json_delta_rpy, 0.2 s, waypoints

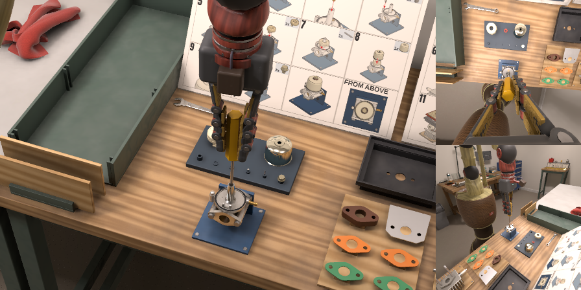R 548 -175 197, 0 -1 -100, 3 -100 1, 21. Base. Camera -183 -324 947, 68 16 -71, 25 -97 2

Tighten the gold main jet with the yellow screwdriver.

{"arm": {"position": {"x": 0.5, "y": 0.0, "z": 2.3}, "rotation": {"roll": 0.0, "pitch": 0.1, "yaw": 1.0}, "grip": 0.09}, "base": {"forward": -0.1, "left": -0.1, "turn_left": 0.0}}
